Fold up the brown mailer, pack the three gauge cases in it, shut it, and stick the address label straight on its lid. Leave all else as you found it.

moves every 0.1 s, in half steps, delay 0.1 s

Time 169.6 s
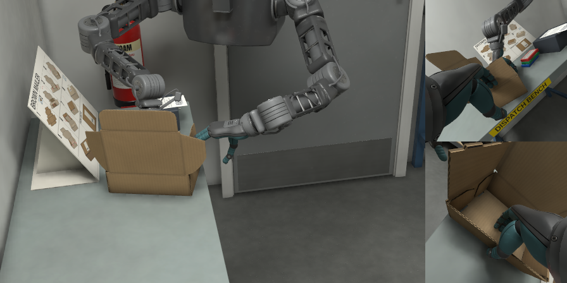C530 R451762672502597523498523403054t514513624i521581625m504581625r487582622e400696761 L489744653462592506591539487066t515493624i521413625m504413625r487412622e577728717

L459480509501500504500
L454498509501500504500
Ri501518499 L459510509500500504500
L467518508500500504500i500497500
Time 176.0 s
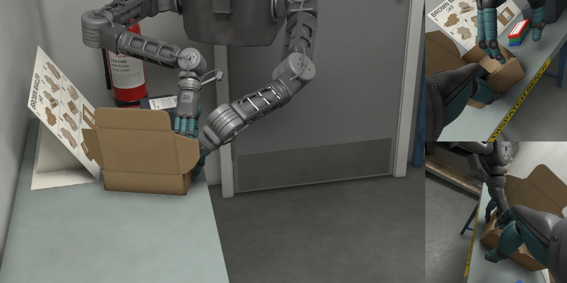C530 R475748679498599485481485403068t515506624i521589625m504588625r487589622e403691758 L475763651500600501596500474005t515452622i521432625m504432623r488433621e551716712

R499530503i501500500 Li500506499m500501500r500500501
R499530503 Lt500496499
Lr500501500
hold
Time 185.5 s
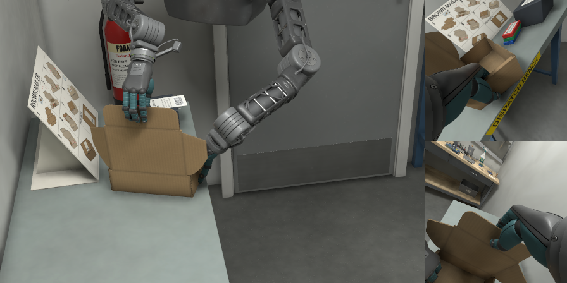C530 R448705636497599485478485404007t515534624i521553625m504557625r488561621e422665753 L480763649500600500594500466003t515452623i521433625m504435622r488436621e554709708

Rt500505500m500495500r500496500
Rt501506498i500495498m500499499r500489500
Rt501513495i499490496m500498498
Rt502521491i499486494m501496497 Lt501472483i500521492m500511494r500504498
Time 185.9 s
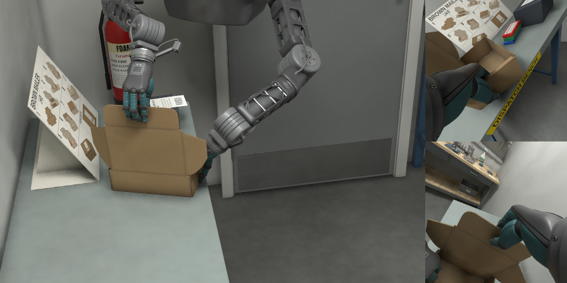C530 R448705636497599485478485404000t515536625i521551626m504552625r487554622e422665753 L480763649500600500594500466003t515452623i521433625m504435622r488436621e554709708

R500500504486500503500t502522491r501496498e463490505
R502502510469500508500i498486494m500496498r501495497
R500506517459500511500t502522491e420516520 L501508502i499521493m501511495r500506498
R505504519455500511500e432534519 Le496500501
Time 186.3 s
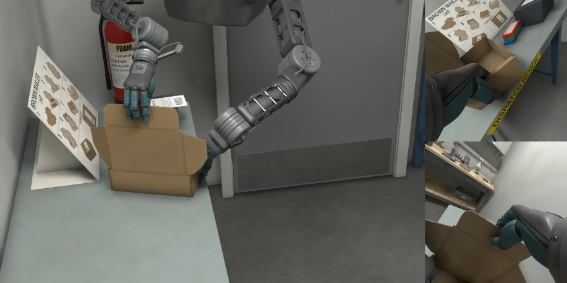C530 R448705637493595470479470407000t516537624i525549625m504551624r487551622e414664754 L480763649500600500594500466003t515452623i522433624m504435622r488437620e554709708

R507506519453500511500
R505510519451500512500
R505512519449500513500
R505514519449498513500i493486493
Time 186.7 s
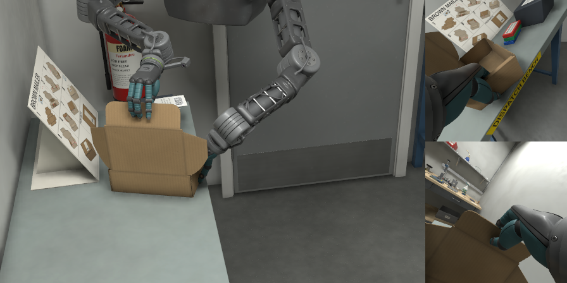C530 R449706641486578439482438424000t516536624i526549625m504551624r487551622e402670758 L480763649499600500594501466003t516452622i522433625m504435622r487437620e554709709

R505516519449498513500e494544507
R504518518449500513500e504542505
R504522518451500512500e515548501
R504528516456500512500e522550500
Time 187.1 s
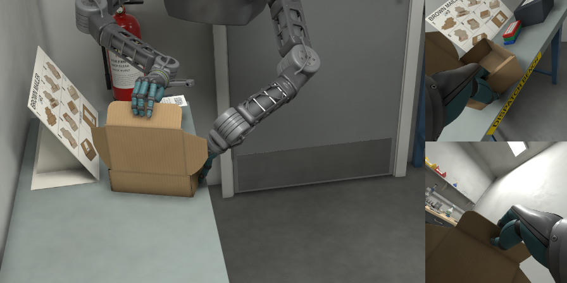C530 R450707644482550415489413451000t515537624i522550625m504551624r487551622e400679760 L480763649500600500594501466003t516452622i522433625m504435622r487437620e554709709

R502534512461502510500i498485494r502493497e533546496
R502538506467502508500e539546496
R501536502475500507500t503519492e533554503
R500532500482500504500
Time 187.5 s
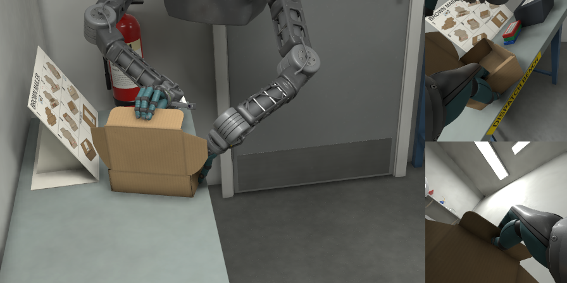C530 R451711646479526406494404474000t514539623i517551625m504552624r487552623e405688760 L480763649500600500594501466003t516452622i522433625m504435622r487437620e554709709

R500526500490502502500
hold
hold
hold
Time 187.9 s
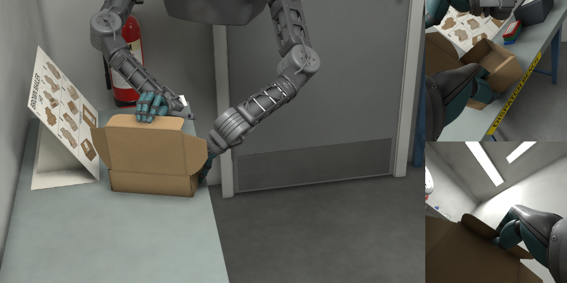C530 R451714646479516404497401484000t514538623i517551625m504552624r487551622e409694760 L480763649500600500594501466003t516452622i522433625m504435622r487437620e554709709

R501508502t502511496i502491497m500498499r501497498e500512504 Lt499484492i499512496m500506497r501503499
R500506506t500501500i500499500m500499500r500499500e495516508 L503506503t500498500i500501500m500501500r500501500
R501504508t500498500i499502500m500502500r500502500e493514509 L503504503t500502500i500498500m500498500r500498500
R502500510t500497500i499504500m500504500r500504500e492510507 L503502501t500504500i500496500m500496500r500496500
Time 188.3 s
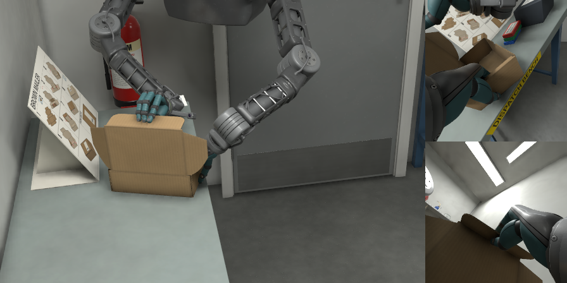C530 R451714646479517404496401484000t514537624i517552626m504552624r487552623e408696761 L480763649500600500594500466006t516453623i522432625m504434622r487436621e554709709

R505496524t500491500i498512500m500510500r500513499 L503496501t500515500i500491500m500490501r500490500
R505490541t501482500i499524498m500516500r500523499 L501484502t499534501i500477500m500478503r500483501
R498486558t501487500i503524496m500512500r500521499 L501460502t499539501i499473499m500472502r500477501
R486482570i505512498m501509500r500509499 L504432505i499484500m500482501
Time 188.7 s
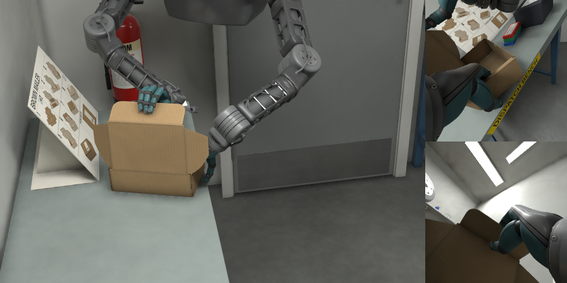C530 R452712653479517404496402483029t515524624i516569625m503568625r487571622e403697763 L481761649500600500594500466048t515477624i522413626m504416625r487421622e554709708

R461482572503500497500i503501501r501500500e424486537 L510412515i499499500m500495500r500491500
R438484568507498489500i502496502m501503501r500497500e417480546 L511410530500496500500i500506501m500504500
R426488543515496473500e423480550 L492430552502488499500t500502500r500499500
R422492514524494457500e434482551 L465456573502478499500
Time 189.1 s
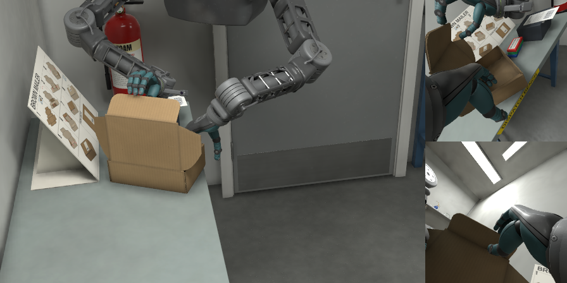C530 R444708667480521404493402480039t515521624i520575625m504574625r488575621e387694771 L482744652500600500594500467076t515497624i521407625m504406625r487409622e562705708

R421494495530492448500m499499500e442484550 L443478586500470500500
R421494489533492445500e446476548 L430490593500466500500
R420494487534490442500e451472546 L425494597503466501500
R420496487534490442500e454468547 L425492597501466502500
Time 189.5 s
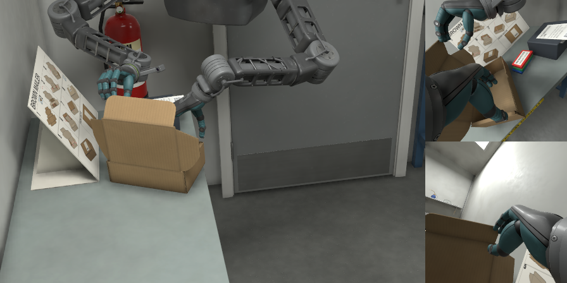C530 R426708668501548412457421456038t515520624i521573626m504573626r487574621e374690782 L469738673501600500600499491075t515498624i521408626m504408625r487408622e568707711

R422498487536490442500e459466545 L425494597500466500500
R423498488536490442500e465460539 L427494596500464500500
R423498488533492445500e472454532 L429494591501466502500
R427498489532492448500e480450520 L433496587501468502500
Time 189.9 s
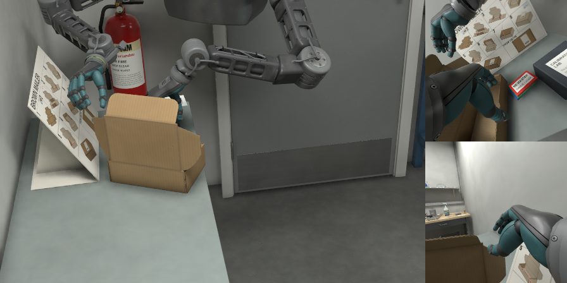C530 R411708665532563429435460435038t515520624i521573626m504573626r487574621e365682792 L453737693500600500599500517075t515498624i521408626m504408625r487408622e562712712

R446498493523494459500e487454511 L446518572500474500500
R466498496514496474500e494472507 L460544552500480500500
R487502499508498486500e499484498 L479540529
R496502500e499492503 L493518511500496500500
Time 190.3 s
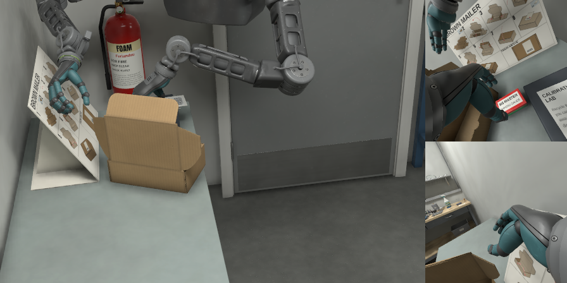C530 R401707664552561440431488429038t515520624i521573626m504573626r487574621e361674795 L441742707500600500594500534075t515498624i521408626m504408625r487408622e552719715

hold
hold
hold
hold
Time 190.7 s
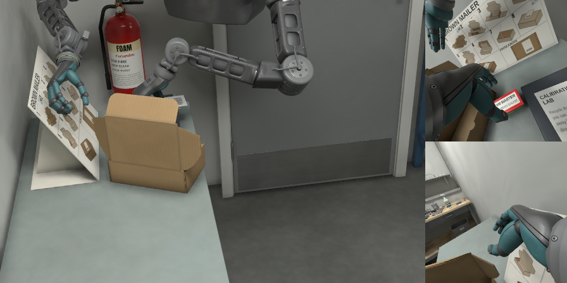C530 R401707664552561441431489428038t515520624i521573626m504573626r487574621e361673795 L441743708500600500594500535075t515498624i521408626m504408625r487408622e551720716

L501534497
L501568497
L501574502
L501562502
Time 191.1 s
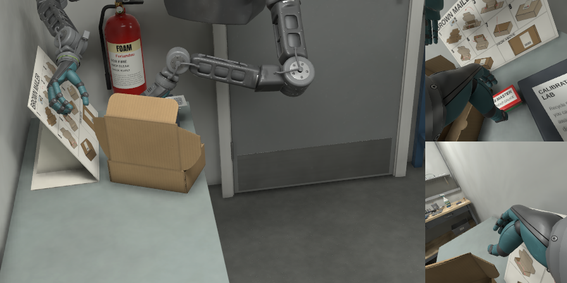C530 R401707664552561441431489429038t515520624i521573626m504573626r487574621e361673795 L441752708500600500594500535075t515498624i521408626m504408625r487408622e552722718

L500556500
L499550498
L500532500
hold
